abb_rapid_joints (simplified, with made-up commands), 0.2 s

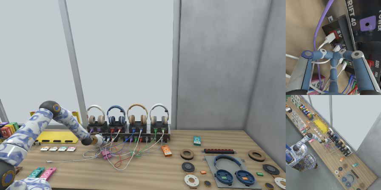R joints -1 66 -17 95 162 35 -103, 712 -118 37, 78 -8 -62, 32 -80 50, 0, tips 0 -8 133, 5 3 132, -7 5 134. Torso joints 589. Base. Camera -289 -551 784, 94 8 -33, 7 -100 -4
MoveAbsJ [-0.8,66.0,-17.1,95.4,162.1,34.9,-102.9], v10, fine, tool0;
g_MoveTo 0.0;
Set_thumb [0.0,-8.5,133.3];
Set_index [5.0,2.6,132.1];
Set_middle [-7.3,5.0,133.7];
Set_torso [589.3];
Set_base [0.0,0.0,0.0];

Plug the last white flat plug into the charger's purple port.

g_MoveTo 2.0;
Set_thumb [0.0,4.4,123.3];
Set_index [-10.0,-5.3,119.0];
Set_middle [9.7,-5.9,117.8];
Set_base [0.2,0.0,0.0];
